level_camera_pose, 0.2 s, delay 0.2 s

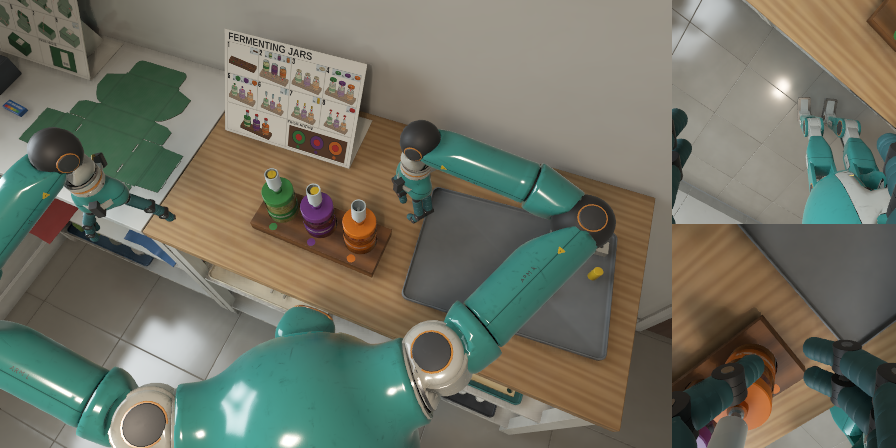R 106 880 492, 0 100 -1, 51 0 -86, 27, tips 0 -23 145, 12 21 146, -12 21 146. L -454 748 399, 0 100 0, 98 0 19, 126, tips 0 75 145, 12 -74 147, -12 -74 147. Base. Camera 1088, -6 89 46, 100 7 0
R527720373500600499551500414027t500500500i500500500m500500500 L387687350500600500598500519126t500500500i500500500m500500500 B500500500

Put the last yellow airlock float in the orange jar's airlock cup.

R551727368500600499542499409033t500497501i500504501m500504501
